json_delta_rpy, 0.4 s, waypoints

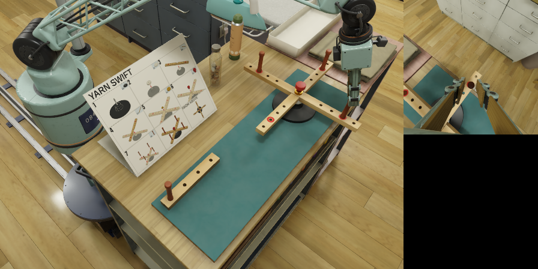R 1121 275 211, 31 6 -95, 20 -98 1, 37. Base. Camera 950 -652 995, -25 56 -79, 92 40 0

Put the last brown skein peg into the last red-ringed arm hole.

{"arm": {"position": {"x": -35.3, "y": -41.7, "z": 32.2}, "rotation": {"roll": -0.2, "pitch": 1.4, "yaw": 0.0}, "grip": 0.22}, "base": {"forward": -0.1, "left": 0.0, "turn_left": 0.0}}
